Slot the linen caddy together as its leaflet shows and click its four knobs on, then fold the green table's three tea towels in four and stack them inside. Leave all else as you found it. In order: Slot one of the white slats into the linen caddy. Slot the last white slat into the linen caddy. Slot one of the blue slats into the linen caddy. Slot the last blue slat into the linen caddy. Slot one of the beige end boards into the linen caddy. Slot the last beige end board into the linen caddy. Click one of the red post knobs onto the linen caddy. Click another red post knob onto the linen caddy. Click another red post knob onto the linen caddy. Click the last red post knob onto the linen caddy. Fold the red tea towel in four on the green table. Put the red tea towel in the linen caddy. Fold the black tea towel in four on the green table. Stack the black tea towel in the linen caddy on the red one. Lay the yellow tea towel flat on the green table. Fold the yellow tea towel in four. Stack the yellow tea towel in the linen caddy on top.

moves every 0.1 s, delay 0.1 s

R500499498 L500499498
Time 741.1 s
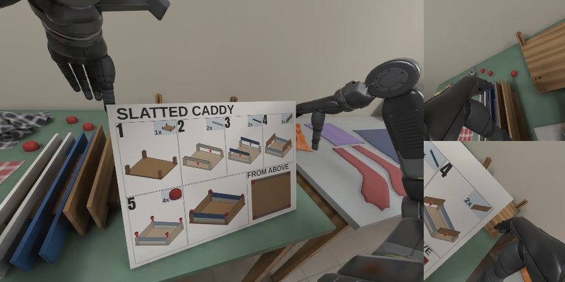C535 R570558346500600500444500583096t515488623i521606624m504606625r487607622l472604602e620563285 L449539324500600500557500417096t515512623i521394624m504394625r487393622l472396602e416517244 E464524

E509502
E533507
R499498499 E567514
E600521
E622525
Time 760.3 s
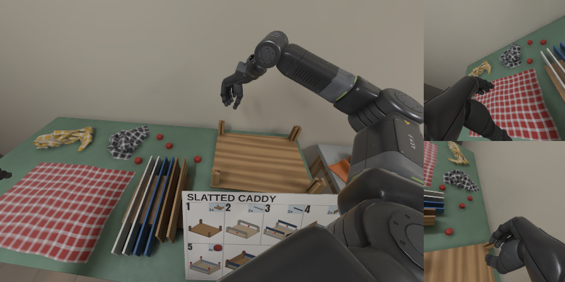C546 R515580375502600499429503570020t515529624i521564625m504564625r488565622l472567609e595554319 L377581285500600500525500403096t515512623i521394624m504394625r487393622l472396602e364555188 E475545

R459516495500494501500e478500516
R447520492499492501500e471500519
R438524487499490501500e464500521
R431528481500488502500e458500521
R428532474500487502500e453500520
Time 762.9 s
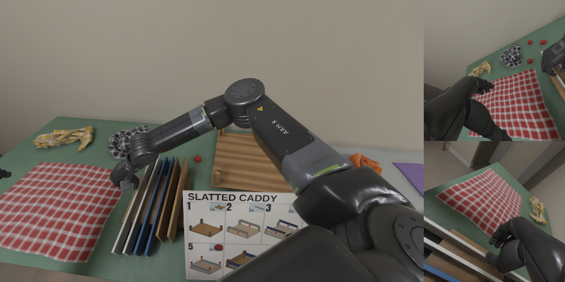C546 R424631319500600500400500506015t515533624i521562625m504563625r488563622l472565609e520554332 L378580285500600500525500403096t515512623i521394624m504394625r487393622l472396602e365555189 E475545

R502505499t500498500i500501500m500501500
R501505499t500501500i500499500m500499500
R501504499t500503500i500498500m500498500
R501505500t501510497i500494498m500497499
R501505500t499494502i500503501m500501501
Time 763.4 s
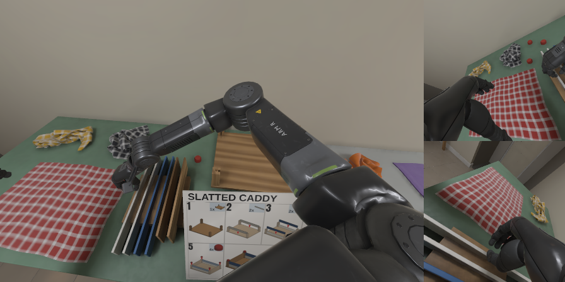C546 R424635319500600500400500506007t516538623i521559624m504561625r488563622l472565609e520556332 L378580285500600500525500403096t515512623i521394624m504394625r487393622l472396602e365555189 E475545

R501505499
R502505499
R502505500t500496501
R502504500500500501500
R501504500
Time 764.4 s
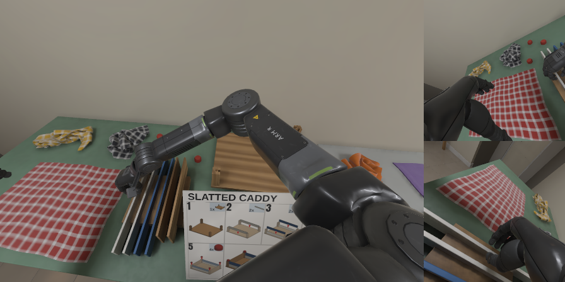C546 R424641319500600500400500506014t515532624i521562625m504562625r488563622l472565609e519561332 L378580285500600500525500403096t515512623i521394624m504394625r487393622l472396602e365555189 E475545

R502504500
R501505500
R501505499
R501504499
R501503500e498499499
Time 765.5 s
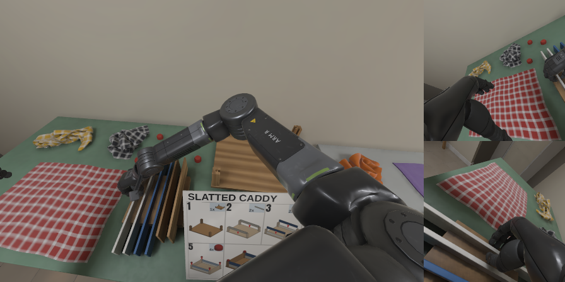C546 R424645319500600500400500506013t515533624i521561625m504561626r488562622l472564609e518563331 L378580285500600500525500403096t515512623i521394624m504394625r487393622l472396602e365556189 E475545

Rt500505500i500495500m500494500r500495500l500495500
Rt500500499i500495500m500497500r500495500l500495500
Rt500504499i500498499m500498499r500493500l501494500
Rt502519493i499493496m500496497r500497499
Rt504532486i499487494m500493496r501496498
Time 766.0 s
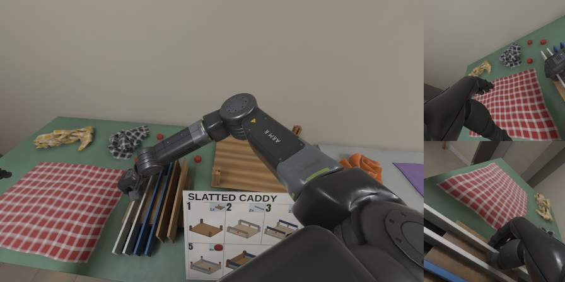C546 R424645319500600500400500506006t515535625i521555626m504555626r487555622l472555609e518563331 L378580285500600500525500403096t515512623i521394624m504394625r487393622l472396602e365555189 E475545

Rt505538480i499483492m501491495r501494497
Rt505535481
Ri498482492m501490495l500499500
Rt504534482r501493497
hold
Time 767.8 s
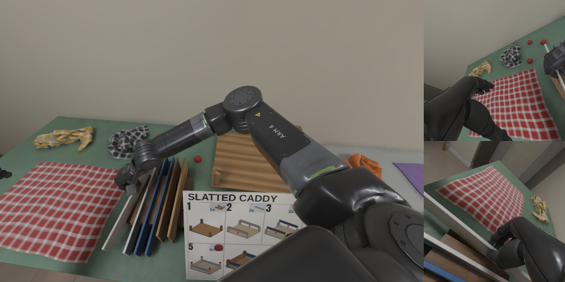C546 R424636319499600500400499506002t516539624i522556625m504554625r487552621l473552609e520559332 L378580285500600500525500403096t515512623i521394624m504394625r487393622l472396602e365555188 E475545

R503468511e505479502 Le499500499
R505469514500501499500
R508472518500503499500
R510477521500505500500
R513480524500506500500
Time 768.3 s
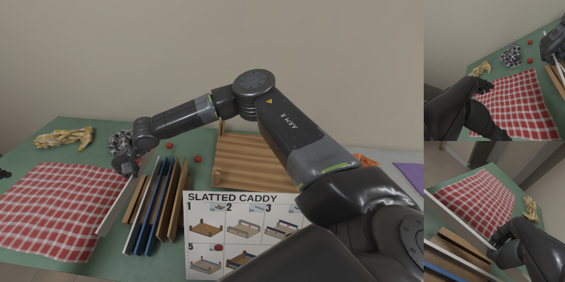C546 R426623326500600500400500508002t516539624i522556626m504554625r488552621l473552609e524549333 L378580285500600500525500403096t515512623i521394624m504394625r487393622l472396602e365556189 E475545

R515483525500506500500
R517485525500506500500
R518487525500506500500e517492502
R520488526500506500500t502533483i498479490r501497499e518493502
R521490525500506500500e518496502
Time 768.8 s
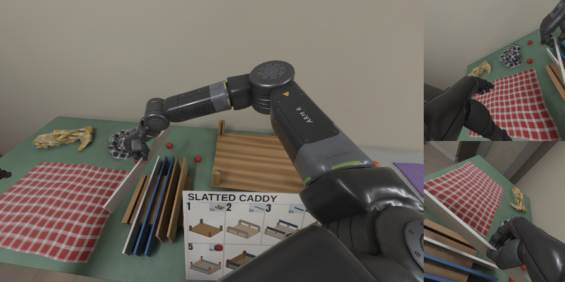C546 R434614339500600500402500519002t516539624i522556626m504554625r488552621l473552609e533545335 L378580285500600500525500403096t515512623i521394624m504394625r487393622l472396602e365556188 E475545

R523493525500507500500e518497502
R523496523500508500500e518496501
R525497523500510500500e520494500
R526497522500512500500
R526496520500512500500
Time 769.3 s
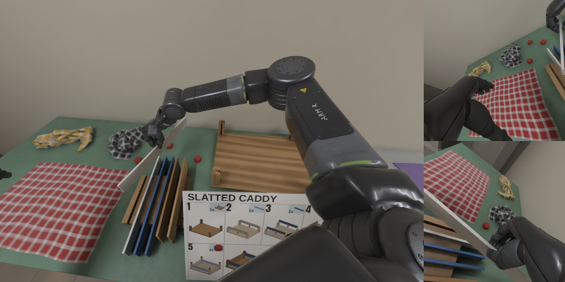C546 R446611353500600500406500534002t516539624i521556625m504554625r488553621l473552609e544542335 L377580285500600500525500403096t515512623i521394624m504394625r487393622l472396602e365555188 E475545

R528497520500511500500
R529498519500511500500
R529498519501511500500
R529498517500510500500e521496497
R530498516500510500500e519497497
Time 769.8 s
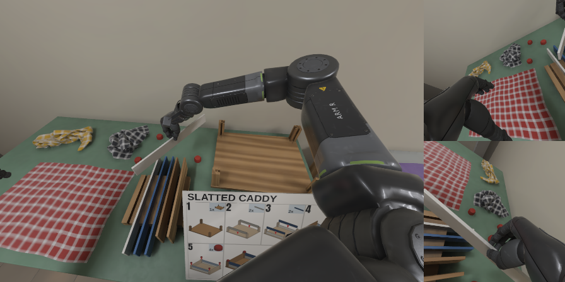C546 R460611363500600500415500553002t516539624i521556625m504554625r488553621l473552609e555541334 L377580285500600500525500403096t515512623i521394624m504394625r487393622l472396602e365555188 E475545

R531498515500510500500e521497496
R531498514500510500500
R532499513500510499500
R531499512500510499500
R529499511500509500500
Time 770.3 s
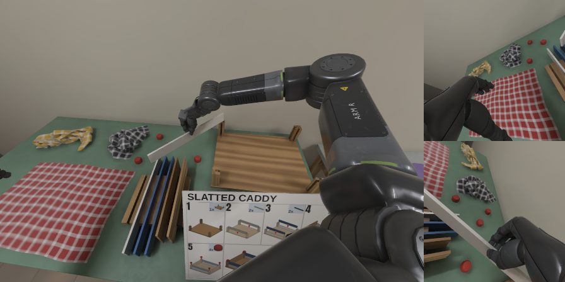C546 R476610371500600500426501568002t516539624i521556625m504554625r488553621l473552609e566540332 L377580285500600500525500403096t515512623i521394624m504394625r487393622l472396602e364555188 E475545

R527498509500508500500
R522499506500506500500
R515498504500504500500e510497496
R508499502t501533483i498478489m500492496
hold
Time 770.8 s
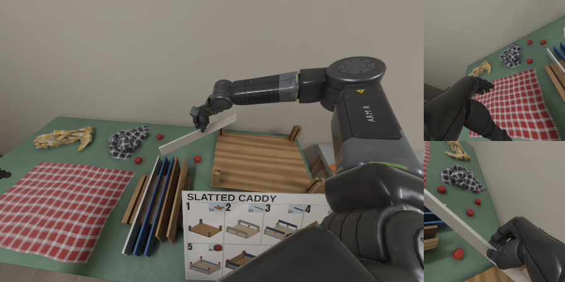C546 R487610375500600500435500576002t516539624i521556625m504554625r488553621l473552609e574541330 L377580285500600500525500403096t515512623i521394624m504394625r487393622l472396602e364556188 E475545

hold
hold
R506498501500502500500
R512498504500504500500
R519499507501506500500
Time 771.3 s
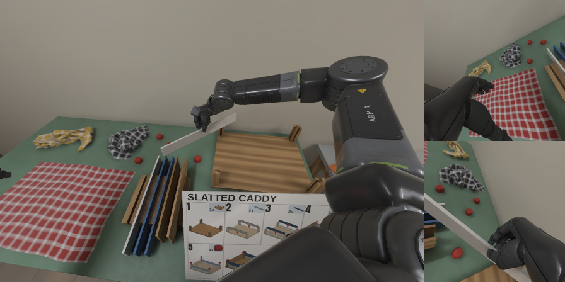C546 R489610375500600499436501577002t516538624i523556625m503555625r488553621l473552609e575541329 L377580285500600500525500403096t515512623i521394624m504394625r487393622l472396602e364555188 E475545

R524499509501507500500
R529499512500508500500
R531499513500509500500
R532500513500509500500e516500492
R532501513500509500500e515500492
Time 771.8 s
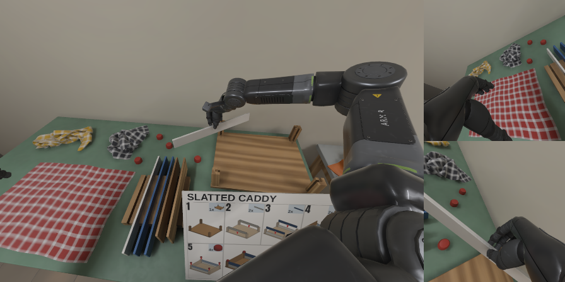C546 R500610381500600500446500584002t516538624i523556625m503555625r488553621l473552609e582542326 L377580285500600500525500403096t515512623i521394624m504394625r487393622l472396602e364555188 E475545

R531500514500510500500e513502493
R531501514500510500500e513504493
R531500513500509500500e514504492
R532501513501509500500e513503492
R532501513501510500500e511502493
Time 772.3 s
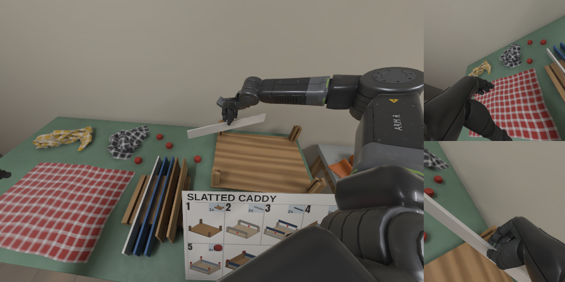C546 R517611388500600500461500592002t516538624i523556625m503555625r488553621l473552609e590543322 L377580285500600500525500403096t515512623i521394624m504394625r487393622l472396602e364555188 E475545

R531501514500510500500
R531501514500510500500
R531502513500509500500
R532502513501508500500i497477488
R531502513501508501500
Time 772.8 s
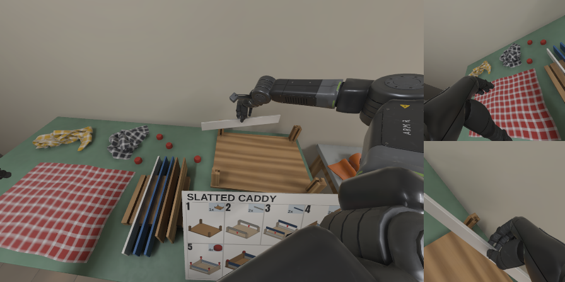C546 R535613396500600500479500598002t516538624i523556625m503555625r488553621l473552609e595545319 L377580285500600500525500403096t515512623i521394624m504394625r487393622l472396602e364555188 E475545

R531503513501508501500
R530504513501507501500i500478489e505501496
R530505513501507501500
R530505513501507501500
R528505512501507501500
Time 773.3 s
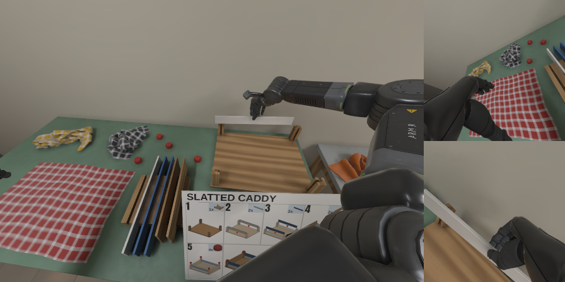C546 R551615403498600502493498600001t515539624i519556625m503555625r488553621l473552609e598547316 L377580285500600500525500403096t515512623i521394624m504394625r487393622l472396602e364555188 E475545

R525504511501506501500
R519503508501504500500
R513502505501503500500
R507501502
R503499501500501500500
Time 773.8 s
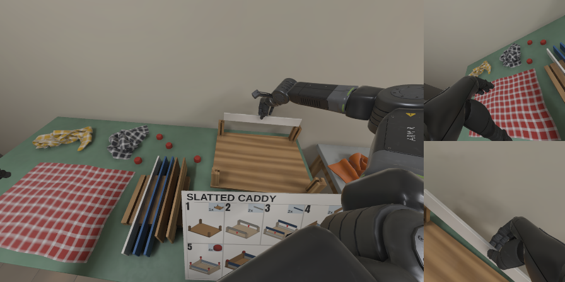C546 R561618408497600503501497600001t515539624i519556625m503554625r488553621l473552609e599549315 L377580285500600500525500403096t515512623i521394624m504394625r487393622l472396602e364555188 E475545

hold
R499498499
hold
hold
R499499499
R498499499
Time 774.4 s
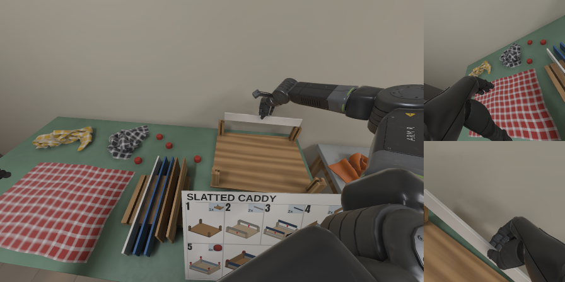C546 R562618408497600503502497600001t515539624i519556625m503554625r488553621l473552609e599549315 L377580285500600500525500403096t515512623i521394624m504394625r487393622l472396602e364555188 E475545

hold
hold
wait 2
R499498499500499500500
R499499500
R499499500501498501500
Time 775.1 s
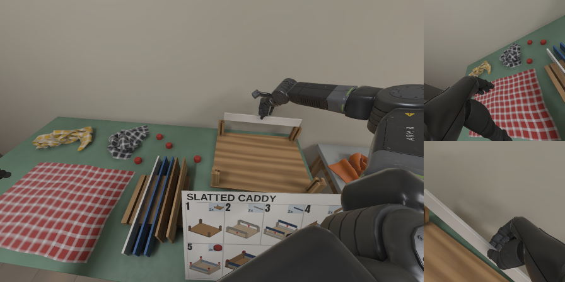C546 R561618408497600503502497600001t515539624i519556625m503554625r488553621l473552609e599549315 L377580285500600500525500403096t515512623i521394624m504394625r487393622l472396602e364555188 E475545

R499499500501498501500
R499499500501498501500
R499499500500498500500
R500500500500498500500
R500501500
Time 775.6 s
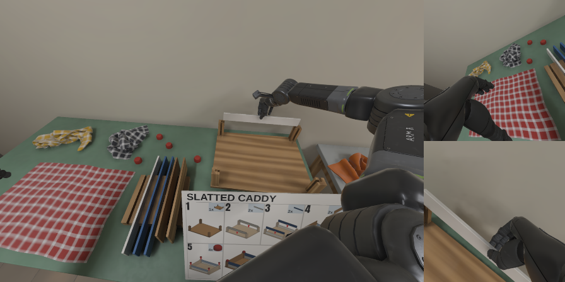C546 R560618409496600504498496600001t515539624i519556625m503554625r488553621l473552609e599550315 L377580285500600500525500403096t515512623i521394624m504394625r487393622l472396602e364555188 E475545

R500503499
R500502499
R500501499
R500500499
Rt502532484i500477489r500497499
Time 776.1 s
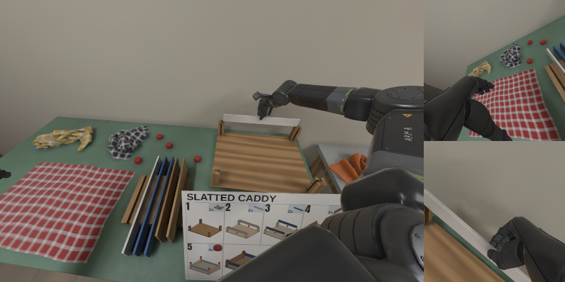C546 R560620409495600504497496600001t515539624i519556625m503554625r488553621l473552609e599550316 L377580285500600500525500403096t515512623i521394624m504394625r487393622l472396602e364555188 E475545

hold
hold
hold
hold
hold
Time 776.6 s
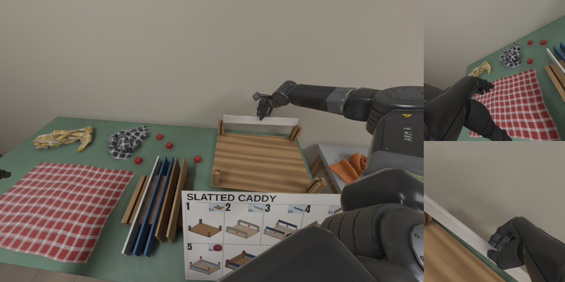C546 R560620409495600504497496600002t515538624i522555625m503555625r488554622l473552609e599550316 L377580285500600500525500403096t515512623i521394624m504394625r487393622l472396602e364555188 E475545

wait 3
Rt502530486i497480490m501493497r500496498
Rt501526489i498482492m501494498r500497498
Rt500523490i497483492m501495498
Rt500522491i495485493m501496498r500497499
Rt501521492i494488494m501496498
Rt502520493i497488495
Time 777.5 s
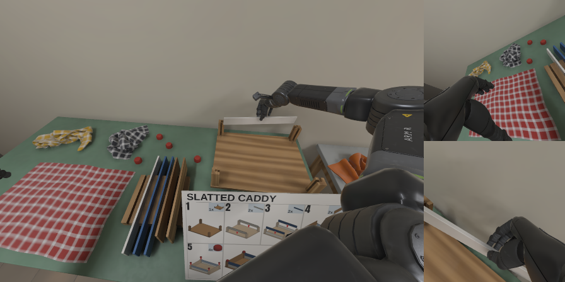C546 R560620409495600504497496600003t513537624i523554625m504555626r487555622l473552609e599550316 L377580285500600500525500403096t515512623i521394624m504394625r487393622l472396602e364555188 E475545

Rt503519493m500497499
Rt503518493i498489495
Rt503518494
Rt504517494
hold
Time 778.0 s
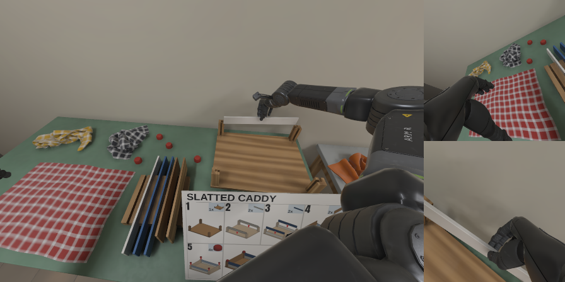C546 R560620409495600504497496600003t513537624i520555625m504555626r487554622l473552609e599550316 L377580285500600500525500403096t515512623i521394624m504394625r487393622l472396602e364555188 E475545

Rt504518494i500489496
hold
Rm500498499
hold
hold
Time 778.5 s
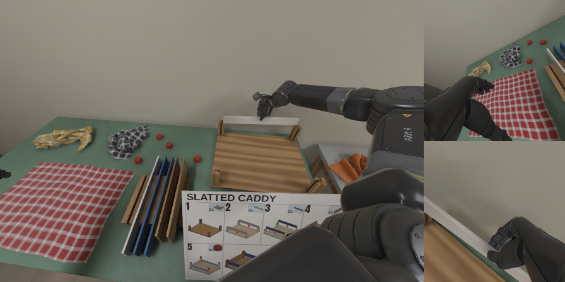C546 R560620409495600504497496600003t514537625i520555625m504555626r487553622l473552609e599550316 L377580285500600500525500403096t515512623i521394624m504394625r487393622l472396602e364555188 E475545

hold
hold
hold
hold
hold
hold
hold
hold
Rt504517494i500488495
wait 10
Rt505517494
hold
hold
hold
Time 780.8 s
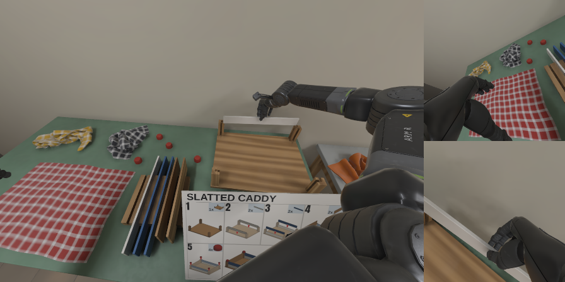C546 R560620409495600504497496600003t514537625i521555625m504555626r487553622l473552609e599550316 L377580285500600500525500403096t515512623i521394624m504394625r487393622l472396602e364555188 E475545

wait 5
R500498499
R500497500
hold
R500498500500501500500
R500498499499502500500
R500499499499502500500
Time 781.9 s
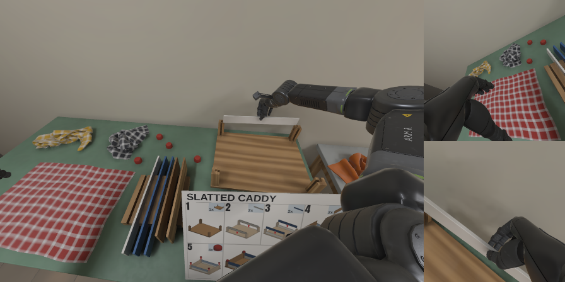C546 R560620409495600504497496600003t515537625i521555625m504555626r487553622l473552609e599550316 L377580285500600500525500403096t515512623i521394624m504394625r487393622l472396602e364555188 E475545

R499499500499502500500
hold
R500499500499502500500
hold
R500499500499502500500
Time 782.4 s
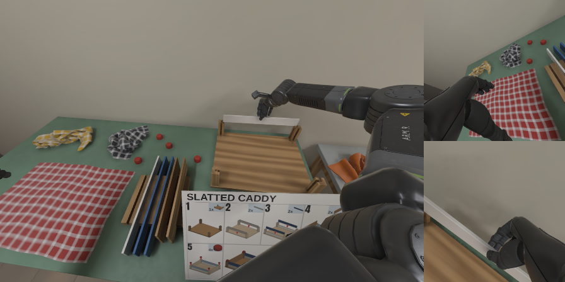C546 R560620409496600502501498600003t515537625i521555625m504555626r487553622l473552609e598550317 L377580285500600500525500403096t515512623i521394624m504394625r487393622l472396602e364555188 E475545

hold
hold
R500499499
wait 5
R500499499500501500500
hold
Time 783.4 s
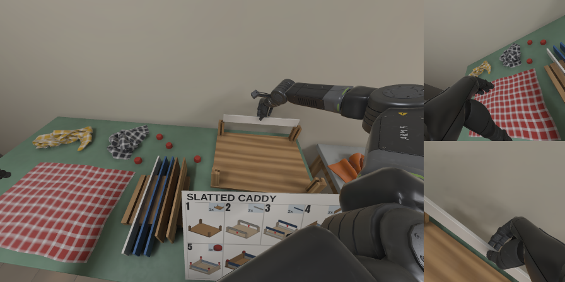C546 R560620409496600501503499600003t515537625i521555625m504555626r487553622l473552609e597550317 L377580285500600500525500403096t515512623i521394624m504394625r487393622l472396602e364555188 E475545

R500500499
R500501499
R500502499
R500502499
R500502499
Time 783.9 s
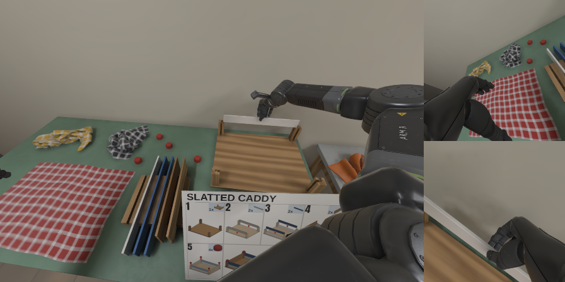C546 R561621409496600501503499600003t515537625i521555625m504555626r487553622l473552609e597550317 L377580285500600500525500403096t515512623i521394624m504394625r487393622l472396602e364555188 E475545

R500502499e498499502
R500502499e498499502
R500502500e498500502
R500502500e498500502
R500501499
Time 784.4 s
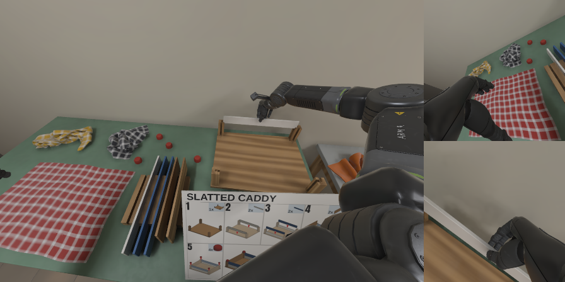C546 R561623409496600501504499600003t515537625i521555625m504555626r487553622l473552609e597550318 L377580285500600500525500403096t515512623i521394624m504394625r487393622l472396602e364555188 E475545

R500501499
hold
R500500499
hold
hold
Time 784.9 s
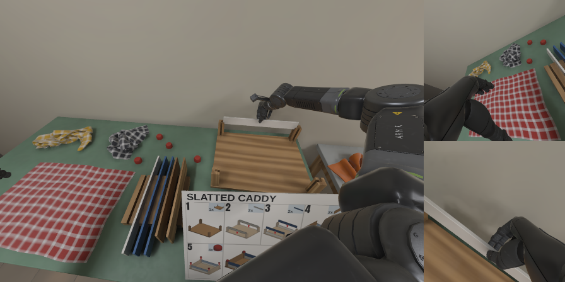C546 R561624409496600501504499600003t515537625i521555625m504555626r487553622l473552609e596550318 L377580285500600500525500403096t515512623i521394624m504394625r487393622l472396602e364555188 E475545

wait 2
R500500499
R500501499
R500502499
R500503499
R500504499
R500504499
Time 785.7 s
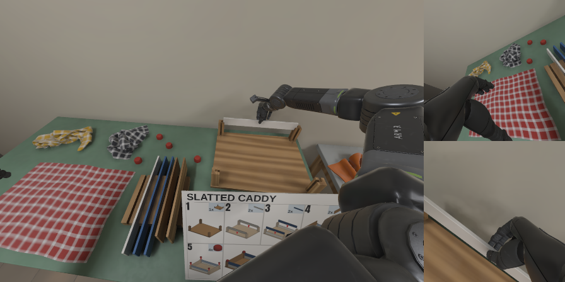C546 R561625409496600501503499600003t515537625i521555625m504555626r487553622l473552609e596551318 L377580285500600500525500403096t515512623i521394624m504394625r487393622l472396602e364555188 E475545

R500504499
R500504499
R500504499
R500504499
R500504499
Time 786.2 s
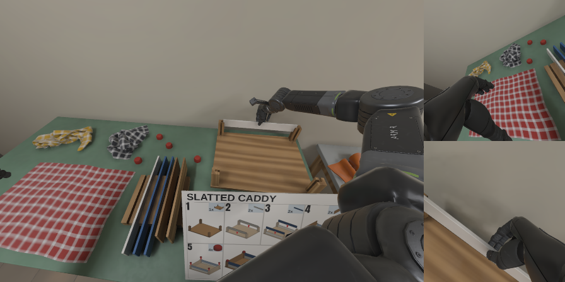C546 R561629409496600501503499600003t515537625i521555625m504555626r487553622l473552609e596552319 L377580285500600500525500403096t515512623i521394624m504394625r487393622l472396602e364555188 E475545

R499504500t505518493
R499504500
R500504499
R500504499e502505500
R500504499e500506499
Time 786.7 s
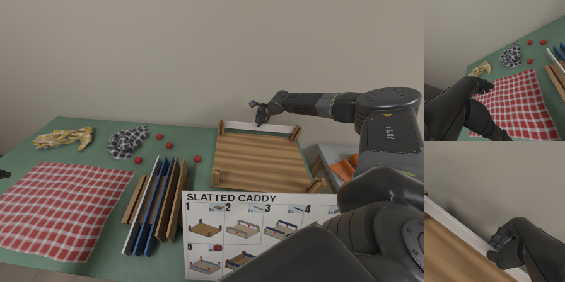C546 R560632409496600501503499600003t515537624i521555625m504555626r487553622l473552609e595553319 L377580285500600500525500403096t515512623i521394624m504394625r487393622l472396602e364555188 E475545

R501504499
R500504499
R499504499
R499504499
R500504499
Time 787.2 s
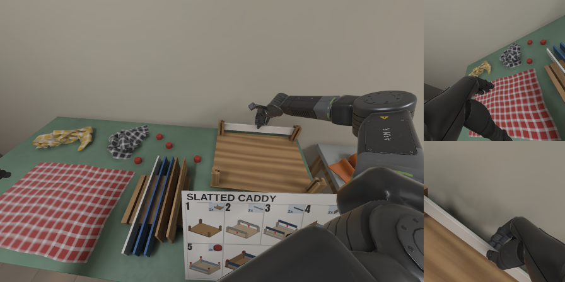C546 R560634409496600501503499600003t515537624i521555625m504555626r487553622l473552609e595555319 L377580285500600500525500403096t515512623i521394624m504394625r487393622l472396602e364555188 E475545

R500504499
R500504499
R500504499
R501504499
R500504499
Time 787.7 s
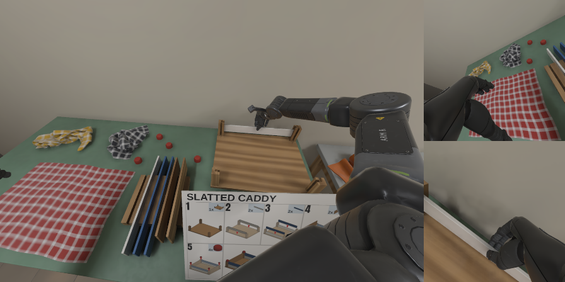C546 R560637409496600501503499600003t515537624i521555625m504555626r487553622l473552609e594556320 L377580285500600500525500403096t515512623i521394624m504394625r487393622l472396602e364555188 E475545

R500504499
R500504499
R500504499
R500504499
R500504499r501497499
